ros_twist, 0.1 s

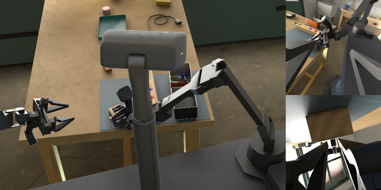R 417 -11 45, 85 33 -40, -37 93 -1, 20. L 270 174 207, 16 -94 -29, -99 -16 -4, 66. Camera -980 136 1262, 76 -14 -64, -24 -97 -8

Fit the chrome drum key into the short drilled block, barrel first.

right_twist: {linear: {x: 0.000, y: 0.000, z: 0.000}, angular: {x: 0.00, y: 0.00, z: 0.00}}
right_gripper: {position: 0.024}
left_twist: {linear: {x: 0.000, y: 0.000, z: 0.000}, angular: {x: 0.00, y: 0.00, z: 0.00}}
left_gripper: {position: 0.066}
